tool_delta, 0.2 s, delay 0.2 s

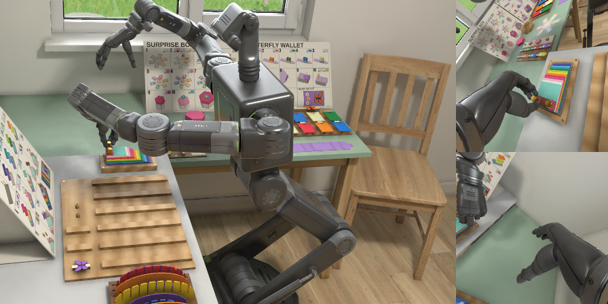R -309 806 1930, 0 100 0, -94 0 -33, 96, tips 15 -12 123, 21 106 124, 4 106 125, -13 107 122, -28 104 102. L -300 988 1702, 0 100 0, -50 1 -87, 9, tips 15 -35 124, 24 -59 125, 7 -58 125, -10 -42 56, -22 -42 51. Base. Camera 1060, 5 50 86, 99 -10 0

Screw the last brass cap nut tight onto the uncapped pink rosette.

R502500500500500500500 L502501499500500438506t500503500i500496500m500495500r499500500l500500500 B500500500
